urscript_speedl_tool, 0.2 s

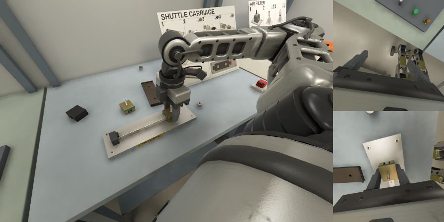R 15 313 303, 0 100 0, 50 0 -87, 40. L -398 190 -145, -1 100 0, 72 1 69, 110. Base. Head -44 45. Camera 345, 0 71 71, 100 0 0

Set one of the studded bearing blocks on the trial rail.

speedl(in_tool([-0.131, 0.000, 0.001, 0.00, 0.00, 0.00]), a=5) # right
rq_move(186) # right
speedl(in_tool([0.000, 0.000, 0.000, 0.00, 0.00, 0.00]), a=5) # left
rq_move(0) # left
set_base([0.000, 0.000, 0.00])
set_head([0.00, 0.00])
